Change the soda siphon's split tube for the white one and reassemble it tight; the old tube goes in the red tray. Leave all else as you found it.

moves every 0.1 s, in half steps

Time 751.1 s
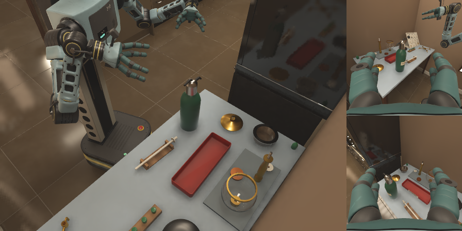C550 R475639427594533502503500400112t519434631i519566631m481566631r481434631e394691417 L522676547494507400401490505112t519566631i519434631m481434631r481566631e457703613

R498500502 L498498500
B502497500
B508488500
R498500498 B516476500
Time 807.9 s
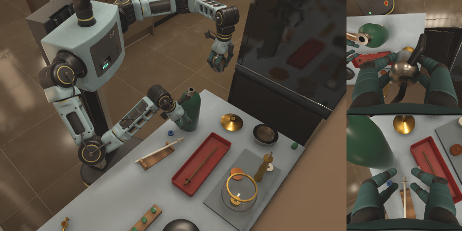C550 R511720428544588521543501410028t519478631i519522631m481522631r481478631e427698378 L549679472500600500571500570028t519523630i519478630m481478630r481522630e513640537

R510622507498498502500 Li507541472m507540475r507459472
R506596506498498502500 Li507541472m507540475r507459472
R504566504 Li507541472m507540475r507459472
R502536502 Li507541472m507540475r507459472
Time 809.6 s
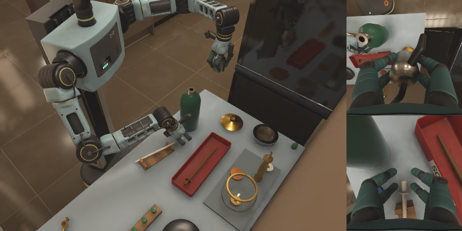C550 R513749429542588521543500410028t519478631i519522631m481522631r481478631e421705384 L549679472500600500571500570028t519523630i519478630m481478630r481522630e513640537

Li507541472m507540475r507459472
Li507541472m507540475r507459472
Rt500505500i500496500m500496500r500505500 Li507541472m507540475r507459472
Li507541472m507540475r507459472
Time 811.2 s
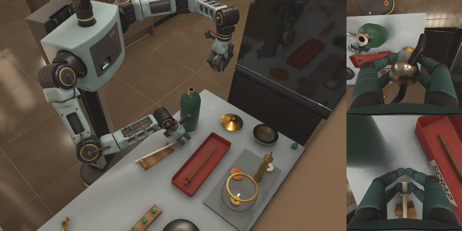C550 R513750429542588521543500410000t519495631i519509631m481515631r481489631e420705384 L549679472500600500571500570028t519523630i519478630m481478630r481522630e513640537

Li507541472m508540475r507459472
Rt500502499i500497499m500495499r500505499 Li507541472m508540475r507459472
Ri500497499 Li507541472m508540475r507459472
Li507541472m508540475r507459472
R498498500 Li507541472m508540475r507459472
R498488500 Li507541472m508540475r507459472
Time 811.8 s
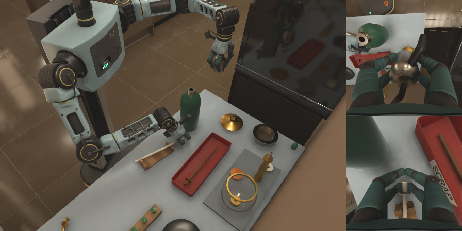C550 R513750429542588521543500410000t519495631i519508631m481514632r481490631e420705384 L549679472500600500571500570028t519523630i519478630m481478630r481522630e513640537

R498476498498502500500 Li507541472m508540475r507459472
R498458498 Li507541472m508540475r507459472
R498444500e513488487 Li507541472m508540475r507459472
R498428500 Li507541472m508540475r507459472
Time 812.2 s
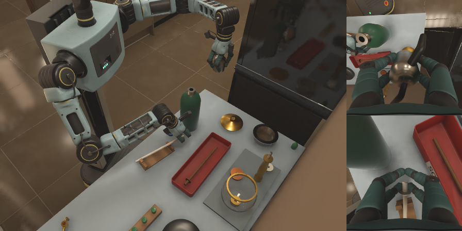C550 R513744429543588520543499410000t519495631i519508631m481514632r481490631e421704383 L549679472500600500571500570028t519523630i519478630m481478630r481522630e513640537

R498416500502500498500 Li507541472m508540475r507459472
R498404500 Li507541472m508540475r507459472
R496398500502500496500 Li507541472m508540475r507459472
R496394500 Li507541472m508540475r507459472
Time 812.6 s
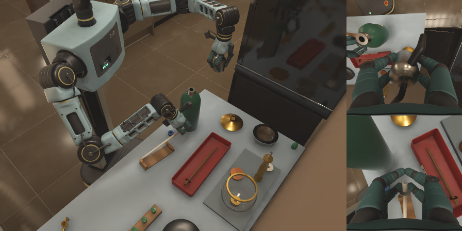C550 R513730429544588520543500409000t519495631i519508631m481514632r481490631e424701381 L549679472500600500571500570028t519523630i519478630m481478630r481522630e513640537

R496394500 Li507541472m508540475r507459472
R498394500502500498500 Li507541472m508540475r507459472
R498394502502498496500m500496498 Li507541472m508540475r507459472
R498394502e542470494 Li507541472m508540475r507459472
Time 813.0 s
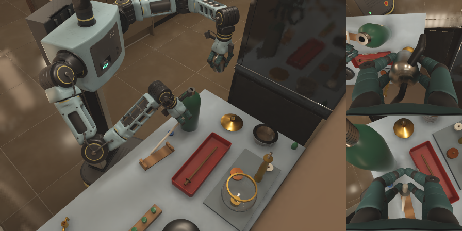C550 R513711429545587521543500410000t519495631i519508631m481512631r481491631e429698380 L549679472500600500571500570028t519523630i519478630m481478630r481522630e513640537

R498394502502500496500e546466495 Li507541472m508540475r507459472
R498394500 Li507541472m508540475r507459472
R496398500m500499500 Li507541472m508540475r507459472
R496406500500500498500m500499500 Li507541472m508540475r507459472
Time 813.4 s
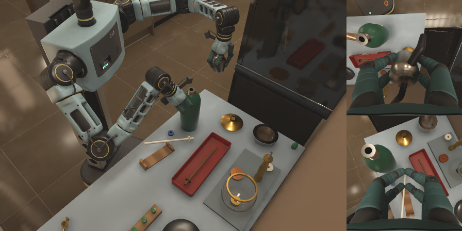C550 R513694429547586522543500410000t519495631i519508631m481510630r481493630e437693379 L549679472500600500571500570028t519523630i519478630m481478630r481522630e513640537

R496420500500500498500e538462494 Li507541472m508540475r507459472
R498440500e527464485 Lt498473488i507541472m508540475r507459472
R498460500500500498500e517468483 Li507541472m508540475r507459472
R498478500e509480488 Li507541472m508540475r507459472
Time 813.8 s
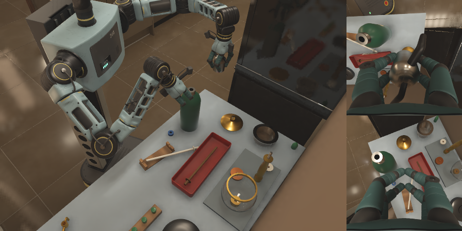C550 R513685429547585522543499410000t519495631i519508631m481509630r481493630e442687378 L549679472500600500571500570028t519523630i519478630m481478630r481522630e513640537

Re502490492 Li507541472m508540475r507459472
Li507541472m508540475r507459472
Li507541472m508540475r507459472
Li507541472m508540475r507459472
Li507541472m508540475r507459472
R494506498t500501499i500498499m500501500r500499500 Li507541472m508540475r507459472
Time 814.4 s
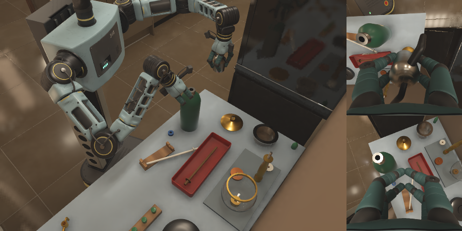C550 R513684429548585522543499410000t519495631i519508631m481509630r481493630e443686377 L549679472500600500571500570028t519523630i519478630m481478630r481522630e513640537

R488520491502500498500t500495500i500503500m500504501r500495501 Li507541472m508540475r507459472
R481544481502502496500t500488500i500509500m500508501r500489501 Li507541472m508540475r507459472
R470570470502504494500t500487500i500510500m500509501r500489501 Li507541472m508540475r507459472
R462592460502506494500 Li507541472m508540475r507459472
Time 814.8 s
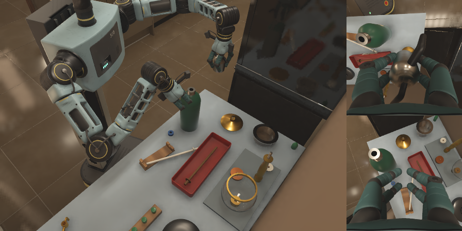C550 R511688427549584522542500409009t519488631i519513631m481514631r481487631e436689375 L550679472500600500571500570028t519523630i519478630m481478630r481522630e513640537

R456604456502506494500 Li507541472m508540475r507459472
R452610453502506494500r500498500 Li507541472m508540475r507459472
R452612455502506492500 Li507541472m508540475r507459472
R452612455502506492500 Li507541472m508540475r507459472
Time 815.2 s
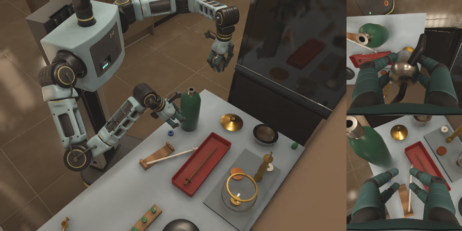C550 R504707419553582522538500408021t519481631i519519631m481519631r481481631e416695370 L549679472500600500571500570028t519523630i519478630m481478630r481522630e513640537

R452612455502506492500 Li507541472m508540475r507459472
R452612453502506492500 Li507541473m508540476r507459472
R452612453502506494500 Li507541473m508540476r507459472
R454608455502506494500e415476487 Li507541473m508540476r507459472
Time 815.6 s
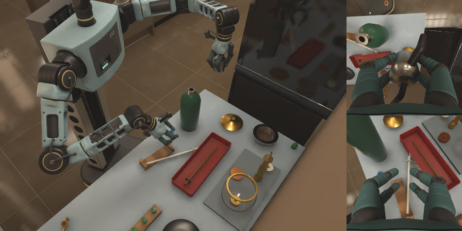C550 R497726411558579522535500406021t519481631i519519631m481519631r481481631e396694367 L549679472500600500571500570028t519523630i519478630m481478630r481522630e513640537

R458600460502506494500 Li507541472m508540475r507459472
R466582466502506494500 Li507541472m508540475r507459472
R473560476 Li507541473m508540476r507459472
R483538485 Li507541473m508540476r507459472
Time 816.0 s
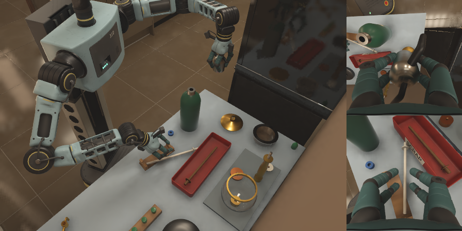C550 R491740405561577521532500405021t519481631i519519631m481519631r481481631e386691366 L549679472500600500571500570028t519523630i519478630m481478630r481522630e513640537

Li507541473m508540476r507459472
Li507541472m508540475r507459471
Li507541472m508540475r507459471
Li507541472m508540475r507459472
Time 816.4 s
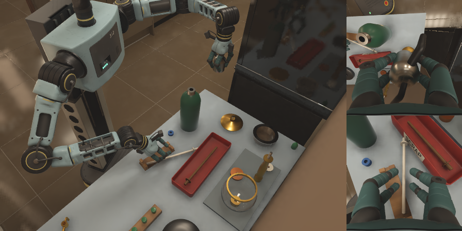C550 R490743405561577521532500405021t519481631i519519631m481519631r481481631e385690366 L549679472500600500571500570028t519523630i519478630m481478630r481522630e513640537

Li507541472m508540475r507459472
Li507541472m508540475r507459472
Li507541472m508540475r507459472
Li507541472m508540475r507459472
R500498502 Li507541472m508540475r507459472
Li507541472m508540475r507459472
Li507541472m508540475r507459472
Li507541472m508540475r507459472
Li507541472m508540475r507459472
Li507541472m508540475r507459472
R498500500 Li507541472m508540475r507459472
R498506500504500500500 Li507541472m508540475r507459472
R498514500510502503500 Li507541472m508540475r507459472
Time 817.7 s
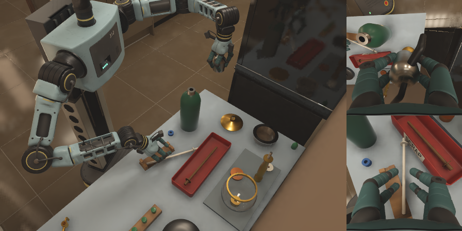C550 R490743405561577521532501405021t519481631i519519631m481519631r481481631e386691366 L549679472500600500571500570028t519523630i519478630m481478630r481522630e513640537

R498526500516502505500 Li507541472m508540475r507459472
R498538500522502505500 Li507541472m508540475r507459472
R498546500518502505500 Li508541472m508540475r507459472
R498548500514502503500 Li508541472m508540475r507459472
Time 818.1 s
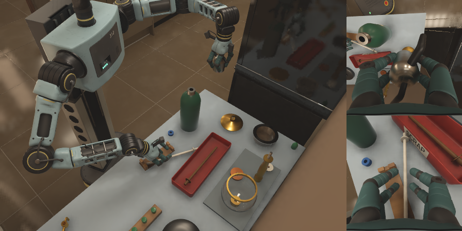C550 R490750405559576529531512406021t519481631i519519631m481519631r481481631e386691367 L549679472500600500571500570028t519523630i519478630m481478630r481522630e513640537

R498542500506500502500 Li508541472m508540475r507459472
R498534500 Li508541472m508540475r507459472
R498520500 Li508541472m508540475r507459472
Li508541472m508540475r507459472
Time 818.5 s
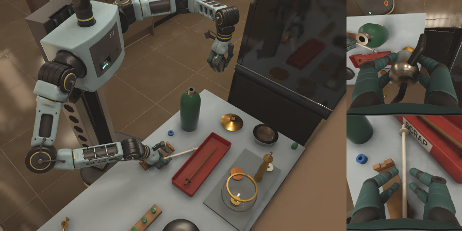C550 R490755405558576530531514406021t519481631i519519631m481519631r481481631e387693368 L549679472500600500571500570028t519523630i519478630m481478630r481522630e513640537

Li508541472m508540475r507459472
Rt500504500i500496500m500495500r500505500 Li508541472m508540475r507459472
Li508541472m508540475r507459472
Ri500496500 Li508541472m508540475r507459472
Rt500504500i500496500m500495500r500506499 Li508541472m508540475r507459472
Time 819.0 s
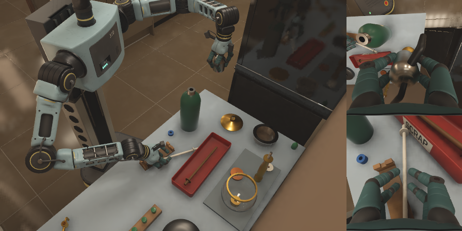C550 R490755405558576530531514406015t519484631i519516631m481515631r481482632e387693368 L549679472500600500571500570028t519523630i519478630m481478630r481522630e513640537

Rt500504500i500496500m500495500r500506499 Li508541472m508540475r507459472
Ri500496500m500495500 Li508541472m508540475r508459472
Rt500504500i500496500m500495500r500506499 Li508541472m508540475r508459472
Rt500504500i500496500m500495500 Li508541472m508540475r508459472
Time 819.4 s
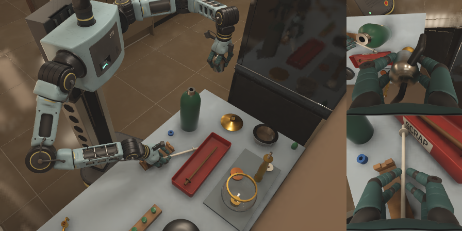C550 R490755405558576531531515406006t519489631i519511631m481510631r481484632e387693368 L549679472500600500571500570028t519523630i519478630m481478630r481522630e513640537

Rt500504500i500496500m500495500r500506499 Li508541472m508540475r508459472
Rt500504500i500496500m500496500r500501499 Li508541472m508540475r508459472
Rt500504500i500496500m500500499 Li508541472m508540475r508459472
Rt500500499i500499500m500497499r500504499 Li508541472m508540475r508459472
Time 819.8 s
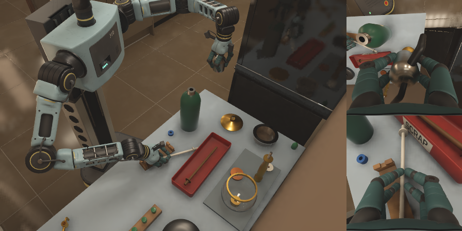C550 R490755405558576530531514406000t519493631i519507631m481507631r481483631e387693368 L549679472500600500571500570028t519523630i519478630m481478630r481522630e513640537

R498500500t500504497i500492496m500490495r500512496 Li508541472m508540475r508459472
R498486502r500513496 Li508541472m508540475r508459472
R498470502t500508496i500486493m500485492r500519493 Li508541472m508540475r508459472
R496446500t500503500i500495498m500493497r500509497 Li508541472m508540475r508459472
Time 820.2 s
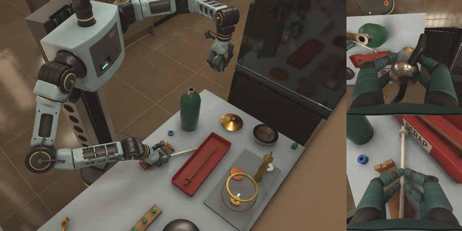C550 R490753405558576530531514406000t519494629i519506630m481506631r481485631e387692367 L549679472500600500571500570028t519523630i519478630m481478630r481522630e513640537

R488432495t500501500i500498499m500496498r500506498 Li508541472m508540475r508459472
R469438472498496498500t500500501i500499499 Li508541472m508540475r508459472
R447456445496492498500t500500499m500495498 Li508541472m508540475r508459472
R426476420496488496500 Li508541472m508540475r508459472
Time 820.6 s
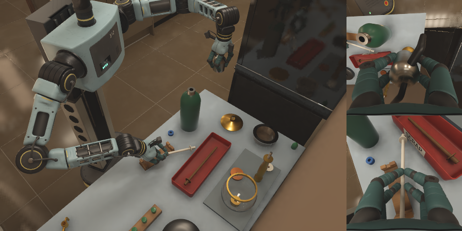C550 R486744401558576530532513406000t519493630i519507630m481507631r481485631e383684362 L549679472500600500571500570028t519523630i519478630m481478630r481522630e513640537

R415490407494486496500t500501499 Li508541472m508540475r508459472
R421498412494486496500t500502500i500497499 Li508541472m508540475r508459472
R430498420494488496500 Li508541472m508540475r508459472
R440500431496490498500 Li508541472m508540475r508459472
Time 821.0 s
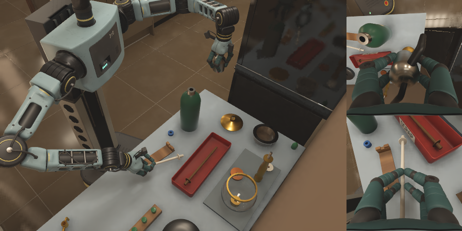C550 R474743388557575533539510408000t519493630i519506630m481507631r481485631e380658353 L549679471500600500571500570028t519523630i519478630m481478630r481522630e513640537

R442500433496492498500 Li508541472m508540475r508459472
R444500429494492498500 Li508541472m508540475r508459472
R442500427494494498500 Li508541472m508540475r508459472
R434500420494492496500 Li508541472m508540475r508459472
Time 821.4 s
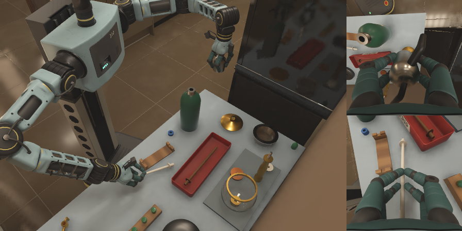C550 R464743376556575534544507411000t519493630i519507630m481507631r481485631e382645351 L549679472500600500571500570028t519523630i519478630m481478630r481522630e513640537

R423498412494490496500e463472514 Li508541472m508540475r508459472
R413500401494488494500e455484518 Li508541472m508540475r508459472
R407500399494486494500e455492520 Li508541472m508540475r508459472
R413510407494486496500e459514516 Li508541472m508540475r508459472
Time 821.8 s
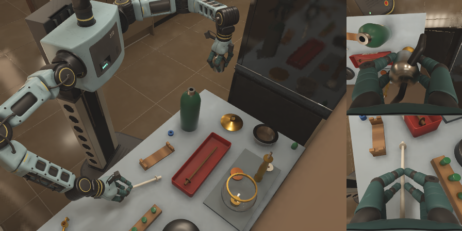C550 R451743360556575535550503413000t519493630i519507630m481507631r481485631e375641354 L549679472500600500571500570028t519523630i519478630m481478630r481522630e513640537

R428526424494488498500e473528509 Li508541472m508540475r508459472
R449544447496492498500e492542502 Li508541472m508540475r508459472
R471558472e506550494 Li508541472m508540475r508459472
R486558491e512550495 Li508541472m508540475r508459472
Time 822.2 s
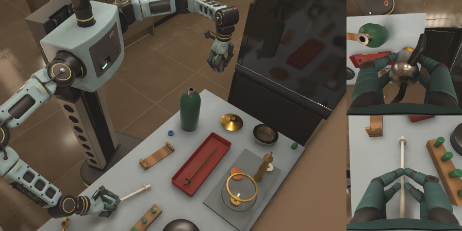C550 R442748350556574536554500416000t519493630i519507630m481507631r481485631e372646355 L549679471500600500571500570028t519523630i519478630m481478630r481522630e513640537

R496546500e510540499 Li508541472m508540475r508459472
R498530502e508528498 Li508541472m508540475r508459472e500492500
Li508541472m508540475r508459472
Rt500500499i500499499m500496498r500505498 Li508541472m508540475r508459472
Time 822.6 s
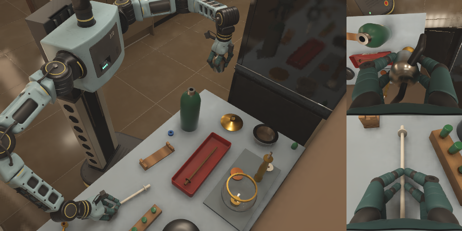C550 R441755349556574536554500416000t519493630i519507630m481507631r481485631e374652354 L549679471500600500571500570028t519523630i519478630m481478630r481522630e513640537

Rt500495500i500504500m500503499r500501499 Li508541472m508540475r508459472
Rt500490501i500510501m500510500r500497500 Li508541472m508540475r508459472
Rt500489501i500512501m500512500r500496500 Li508541472m508540475r508459472
Rm500511501r500495501 Li508541472m508540475r508459472
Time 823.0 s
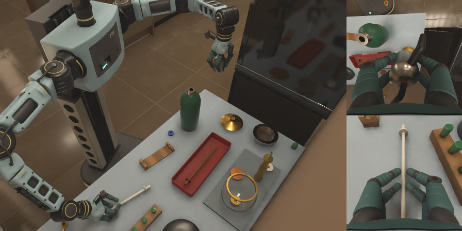C550 R441755349556575536554500416013t519485631i519514631m481513630r481485630e374652354 L549679472500600500571500570028t519523630i519478630m481478630r481522630e513639537

Rm500510501r500495501 Li508541472m508540475r508459472
Rm500508501r500495501 Li508541472m508540475r508459472
Rr500495501 Li508541472m508540475r508459472
Rm500505500 Li508541472m508540475r508459472
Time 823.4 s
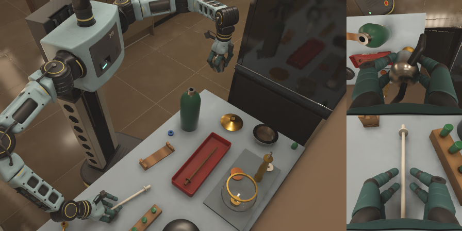C550 R441755349556575536554500416022t519481631i519519631m481520631r481482631e373652355 L549679472500600500571500570028t519523630i519478630m481478630r481522630e513639537

Rr500496501 Li508541472m508540475r508459472
Li508541472m508540475r508459472
Rm500501501r500496501 Li508541472m508540475r508459472
Rm500499501 Li508541472m508540475r508459472
Li508541472m508540475r508459472
R500496504m500498500 Li508541472m508540475r508459472
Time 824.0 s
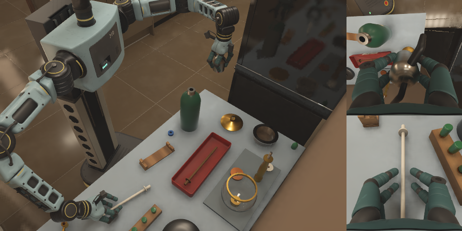C550 R441755349556575536554500416022t519481631i519519631m481523631r481480631e373652355 L549679472500600500571500570028t519523630i519478630m481478630r481522630e513639537

R500480504m500497500 Li508541472m508540475r508459472
R504462506500500502500t500498500i500502500m500499500r500496501 Li508541472m508540475r508459472
R519450517493498512500m500499500r500499500 Li508541472m508540475r508459472
R538448532487500523500r500501500 Li508541472m508540475r508459472
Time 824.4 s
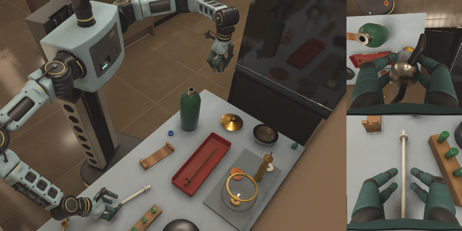C550 R442750350553577535555501416025t519480631i519521631m481521631r481477632e370650356 L549679471500600500571500570028t519523630i519478630m481478630r481522630e513639537

R558460543478500533500r500502499 Li508541472m508540475r508459472
R569476548474500537500 Li508541472m508540475r508459472
R577488550474500539500 Li508541472m508540475r508459472
R577494550472502541500 Li508541472m508540475r508459472
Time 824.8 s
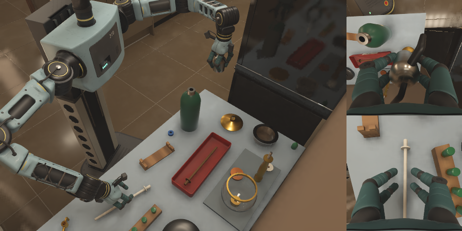C550 R453747358535590525556502417026t519479631i519521631m481521631r481479631e374648354 L549679472500600500571500570028t519523630i519478630m481478630r481522630e513639537

R577494548472502541500 Li508541472m508540475r508459472
R575496548470502540500 Li508541472m508540475r508459472
R577496548470502540500 Li508541472m508540475r508459472
R575496548470502540500e643542488 Li508541472m508540475r508459472
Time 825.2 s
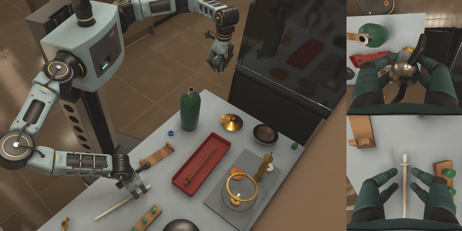C550 R463747365515598512555502417026t519479631i519521631m481521631r481479631e389654350 L549679471500600500571500570028t519523630i519478630m481478630r481522630e513639537

R573496548472502539500e646536498 Li508541472m508540475r508459472
R568496546474502535500e644530510 Li508541472m508540475r508459472
R552496537478502529500 Li508541472m508540475r508459472
R537496528485500519500 Li508541472m508540475r508459472
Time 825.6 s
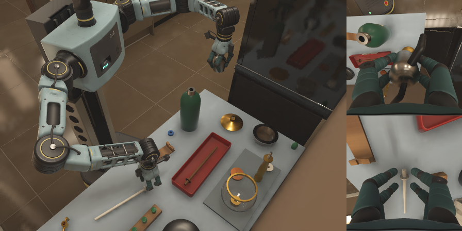C550 R475746372493600497554501416026t519479631i519521631m481521631r481479631e412659350 L550679472500600500571500570028t519523630i519478630m481478630r481522630e513639537

R519496517491500512500 Li508541472m508540475r508459472
Li508541472m508540475r508459472
Li508541472m508540475r508459472
Li508541472m508540475r508459472
Li508541472m508540475r508459472
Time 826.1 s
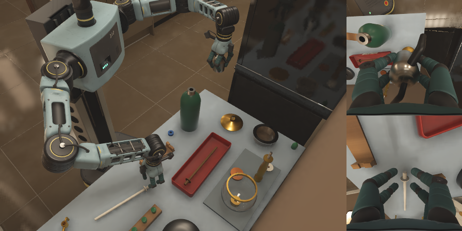C550 R477746373489599494554501416026t519479631i519521631m481521631r481479631e418661351 L549679472500600500571500570028t519523630i519478630m481478630r481522630e513639538

Li508541472m508540475r508459472
R498506500 Li508541472m508540475r508459472
R498520500498500498500 Li508541472m508540475r508459472
R498536500 Li508541472m508540475r508459472
R498550500 Li508541472m508540475r508459472
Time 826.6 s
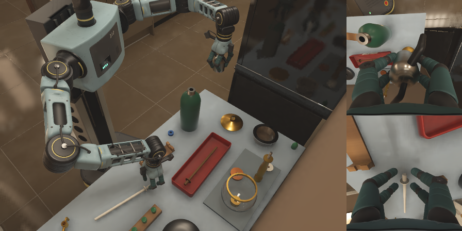C550 R477750373490599493554500416026t519479631i519521631m481521631r481479631e418662352 L549679472500600500571500570028t519523630i519478630m481478630r481522630e513639538

R498552500 Li508541472m508540475r508459472
R498546502 Li508541472m508540475r508459472
R498530502 Li508541472m509540475r508459472
R498516502 Li508541472m509540475r508459472
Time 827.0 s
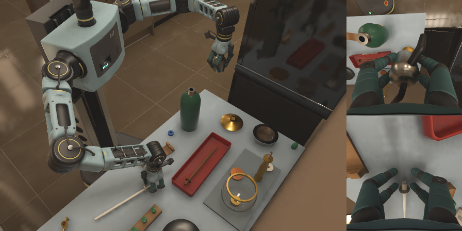C550 R477757373490599493554500416026t519479631i519521631m481521631r481479631e420665353 L549679472500600500571500570028t519523630i519478630m481478630r481522630e513639537

Li508541472m509540475r508459472
Li508541472m509540475r508459472
Rt500505500i500495500m500494500r500505500 Li508541472m509540475r508459472
Li508541472m509540475r508459472
Rt500505500i500495500m500494500 Li508541472m509540475r508459472
